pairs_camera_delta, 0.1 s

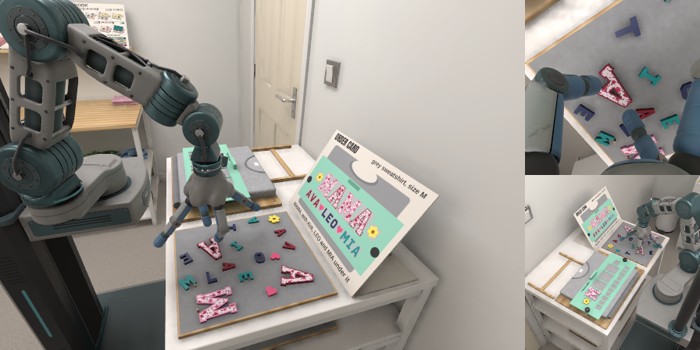R -121 128 658, -3 87 50, 54 43 -72, 42, tips 0 -30 157, 124 0 138, 0 31 157, -124 0 138. Base. Camera 507, 2 -87 -49

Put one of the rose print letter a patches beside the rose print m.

position x=+4 y=+25 z=-8 rotation rx=-0.4 ry=-0.5 rz=-0.6 grip=+1 thumb thumb_x=+0 thumb_y=+0 thumb_z=+0 index index_x=+0 index_y=+0 index_z=+0 middle middle_x=+0 middle_y=+0 middle_z=+0 ring ring_x=+0 ring_y=+0 ring_z=+0 | base forward=+0 left=+0 turn_left=+0.0
